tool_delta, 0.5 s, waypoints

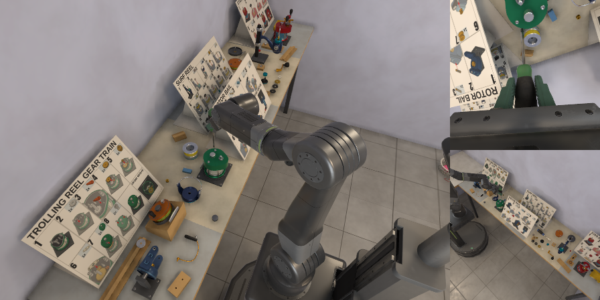R -38 750 741, -42 78 47, -74 0 -67, 32. Base. Camera 1822, 0 77 64, 100 0 0

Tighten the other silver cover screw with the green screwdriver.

R509489519503500503490
